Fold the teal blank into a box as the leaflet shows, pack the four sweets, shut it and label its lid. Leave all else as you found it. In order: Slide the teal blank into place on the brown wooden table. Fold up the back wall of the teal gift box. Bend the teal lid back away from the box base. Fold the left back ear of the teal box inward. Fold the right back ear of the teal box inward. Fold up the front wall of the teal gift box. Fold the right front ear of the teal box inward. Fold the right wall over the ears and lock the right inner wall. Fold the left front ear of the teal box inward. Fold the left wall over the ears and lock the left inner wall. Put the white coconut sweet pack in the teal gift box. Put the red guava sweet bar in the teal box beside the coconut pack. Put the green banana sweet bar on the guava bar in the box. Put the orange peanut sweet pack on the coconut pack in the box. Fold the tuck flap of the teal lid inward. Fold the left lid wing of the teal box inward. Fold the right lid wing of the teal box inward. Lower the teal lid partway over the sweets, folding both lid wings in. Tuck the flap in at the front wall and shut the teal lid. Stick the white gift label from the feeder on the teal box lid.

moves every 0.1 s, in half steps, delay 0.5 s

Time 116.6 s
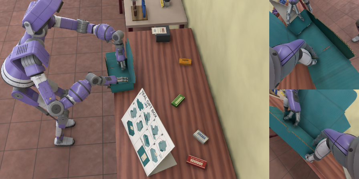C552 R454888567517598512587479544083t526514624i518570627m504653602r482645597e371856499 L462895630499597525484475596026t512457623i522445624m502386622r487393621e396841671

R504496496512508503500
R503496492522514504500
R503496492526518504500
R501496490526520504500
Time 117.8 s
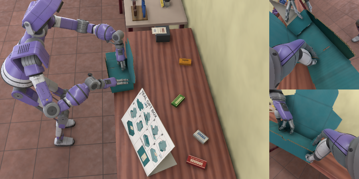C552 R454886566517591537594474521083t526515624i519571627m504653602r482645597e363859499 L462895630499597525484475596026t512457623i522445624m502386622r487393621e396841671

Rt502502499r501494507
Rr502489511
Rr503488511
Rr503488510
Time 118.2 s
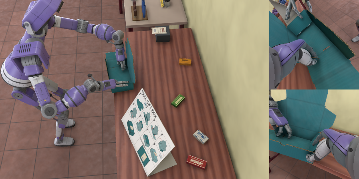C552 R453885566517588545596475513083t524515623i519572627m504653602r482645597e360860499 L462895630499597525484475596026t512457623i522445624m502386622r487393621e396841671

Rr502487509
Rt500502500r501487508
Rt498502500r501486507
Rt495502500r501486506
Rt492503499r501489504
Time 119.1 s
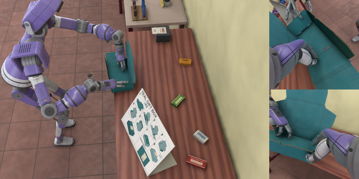C552 R453885566517588545596475513083t524515623i519572627m504653602r487616619e361860499 L462895630499597525484475596026t512457623i522445624m502386622r487393621e396841671

R508504497502478500500
R508504497502480500500t500502500r500495500
R508504499502486500500t500503500
R508506501502494498500i499499500
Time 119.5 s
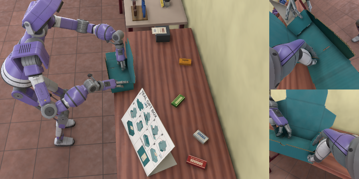C552 R453885566517588545596475513083t518515622i519572627m504653602r487608622e361859498 L462895630499597525484475596026t512457623i522445624m502386622r487393621e396841671

Ri499501500
R504504502t498502499r503499501
R504504502500498502500t497501499
Ri499503500r503500500
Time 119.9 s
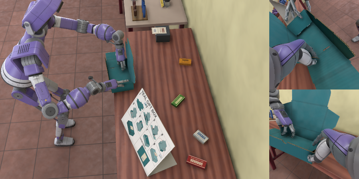C552 R454885566512587548593473526082t518515623i518571627m504653602r486607621e364855494 L462895630499597525484475596026t512457623i522445624m502386622r487393621e396841671

hold
R502506504496498500500
R503510506484498499500
R503514506470500497500
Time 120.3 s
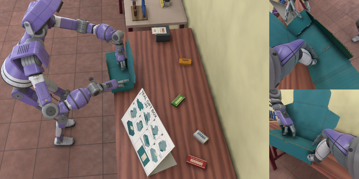C552 R455885566512586549592472527081t519516622i518569627m504653602r485605621e365854494 L462895630499597525484475596026t512457623i522445624m502386622r487393621e396841671

R505518508464502497500
R505520508462504495500
R503518508462504495500
R501518506464504495500
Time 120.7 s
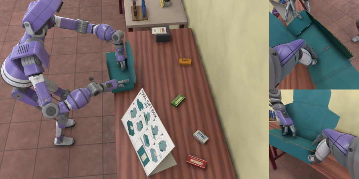C552 R455886566512587547592472528081t518516622i518570627m504653602r486605621e366854495 L462895630499597525484475595026t512457623i522445624m502386622r487393621e396841671

R504512504478504496500t501500500
R504508502490502499500t502500500r501499500
Rt503501500r501498500
hold
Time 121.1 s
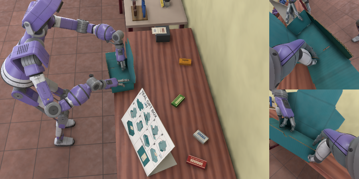C552 R455888566516596524592476532082t518516622i518572627m504653602r487605621e368858500 L462895630499597525484475595026t512457623i522445624m502386622r487393621e396841671

Rr501498500
Rt500501500i500499500r499508498
Rr498514495
Rt499501499r497514495
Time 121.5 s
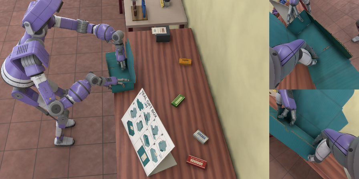C552 R455890566519598510592479533083t518515622i518572627m504653602r487605621e370859503 L462895630499597525484475596026t512457623i522445624m502386622r487393621e396841671

Rt498501499r497514494
Rr497513493
Rr499513492
R502504500t500501500r500513491
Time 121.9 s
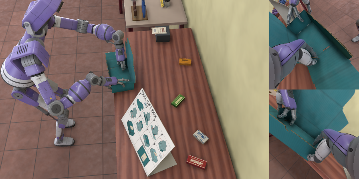C552 R455890566519598510592479533082t519515622i518572627m504653602r486610619e370859503 L462895630499597525484475596026t512457623i522445624m502386622r487393621e396841671

Rr500512490
Rr500512490
hold
hold
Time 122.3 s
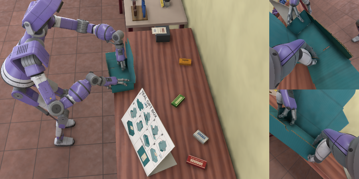C552 R455890566519598510592479533082t518515622i518572627m504653602r483628611e370859503 L462895630499597525484475596026t512457623i522445624m502386622r487393621e396841671

R492502495498484502500
R485502491494468501500
R487502487492462501500t505500500r500501499
R495500490490460503500i499496499
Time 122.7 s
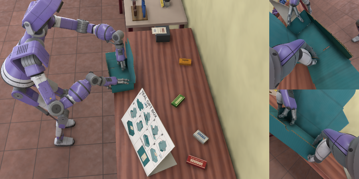C552 R455890566519598510592479533083t518515622i518572627m504653602r483643599e369859503 L462895630499597525484475596026t512457623i522445624m502386622r487393621e396841671

R503500492490460505500i499494499
R506498495488462503500t501500500i499493499
R512498495488462503500i499493499
R516498495488462503500
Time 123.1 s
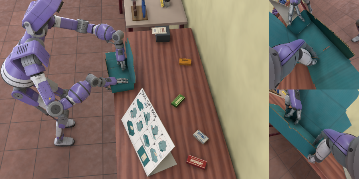C552 R453890565517598510585480550083t519516622i518574627m504653602r482645597e370854497 L462895630499597525484475596026t512457623i522445624m502386622r487393621e396841671

R522498498488462501500
R528498500490462501500
R536498501490462499500
R538500503490464497500
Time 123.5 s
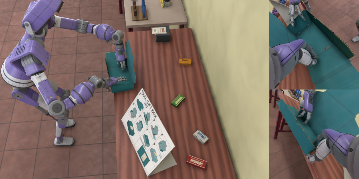C552 R453890564513599506570487570083t523515622i517572627m504653602r483645597e375848494 L462895630499597525484475596026t512457623i522445624m502386622r487393621e396841671

R526500502492476497500
R512500501
hold
hold
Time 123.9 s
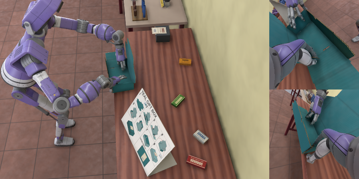C552 R458889564511599501545494589080t523516622i517568626m504653602r483645597e385843497 L462895630499597525484475596026t512457623i522445624m502386622r487393621e396841671

Rm500489511r502489510
Rm500488512r502489511
Rm499488511r502488510
Rm499487510r501487509
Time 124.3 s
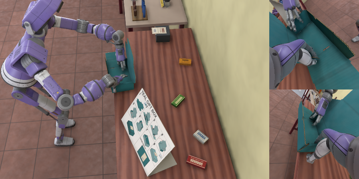C552 R461889564512599499535497594080t523516622i517568626m504653602r483645597e389843500 L462895630499597525484475596026t512457623i522445624m502386622r487393621e396841671

Rm499486509r499487509
Rm499486508r499486508
Rm499485507r500486507
Rm500485506r501486506
Rm500485506r501485505
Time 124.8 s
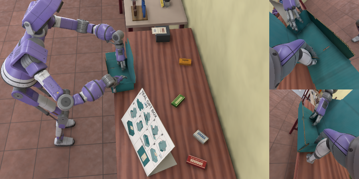C552 R461889564512599499535497594074t523516622i517568626m504641614r485632609e389843500 L462895630499597525484475596026t512457623i522445624m502386622r487393621e396841671

Rm501484505r501485504
Rm501484504r501485503
Rm500484503r501485502
R506502499500498500500m500484501r501485501
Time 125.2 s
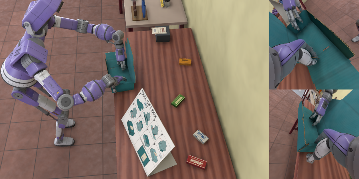C552 R461889564512599499535497594064t523516622i517568626m502622625r485614619e389843500 L462895630499597525484475596026t512457623i522445624m502386622r487393621e396841671

R512504499500490500500m500487500r501487500
R520506502502480498500m500491499r501491499
R524508502502474498500m500493499r501490499
R526508500500472498500m500494499r500489498
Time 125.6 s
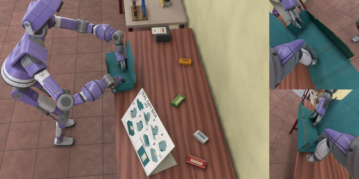C552 R461889564512599499535497594054t523516622i517568626m503601631r486595625e389843500 L462895630499597525484475596026t512457623i522445624m502386622r487393621e396841671

R526508500500472500500m500495498r500489498
R526510502500474500500m500496498r499491498
R526508502500474498500m500497498r498494498
R526508502500474498500m501496498r498497498
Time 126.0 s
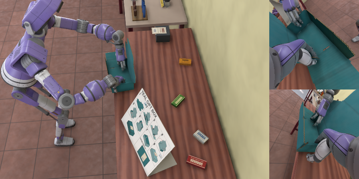C552 R464890564513599501525496597046t523516622i516568626m503586632r488581624e392843503 L462895630499597525484475596026t512457623i522445624m502386622r487393621e396841671

R526508502500472498500m501496498r499500498
R524508504500474500500m500496498r500501498
R516504503500484500500m500497498r501503498
Rm500498498r501502500
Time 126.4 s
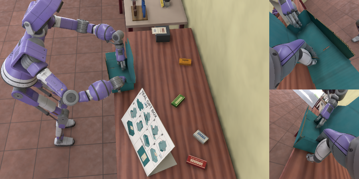C552 R468891565513599504507495600043t523516622i516567626m503579630r488573623e397842509 L462895630499597525484475596026t512457623i522445624m502386622r487393621e396841671

Rr501501501
Rr501500502
Rt492502502i504497499m500497500
Rt492505502i505497499m500495500r500496501
